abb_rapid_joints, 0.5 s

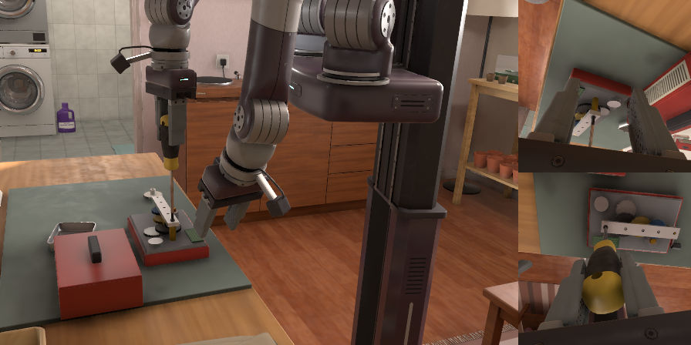R joints -49 47 14 71 1 48 -163, 390 189 1086, 0 1 -100, 52 -85 -1, 33. L joints 48 20 66 84 59 32 -165, 311 320 971, 25 -40 -88, 86 51 1, 49. Torso joints 883. Base. Camera 352 1134 1331, -13 -94 -31, -99 12 4
T_ROB_R: MoveAbsJ [-48.6,46.5,14.1,70.5,0.8,48.3,-163.4], vmax, fine, tool0;
T_ROB_R: g_MoveTo 32.6;
T_ROB_L: MoveAbsJ [48.5,20.0,66.5,84.2,58.7,32.0,-164.8], vmax, fine, tool0;
T_ROB_L: g_MoveTo 49.5;
Set_torso [882.8];
Set_base [0.0,0.0,0.0];

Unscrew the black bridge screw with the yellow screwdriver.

T_ROB_R: MoveAbsJ [-49.0,46.3,14.1,70.0,-0.5,49.5,-106.6], vmax, fine, tool0;
T_ROB_R: g_MoveTo 0.0;
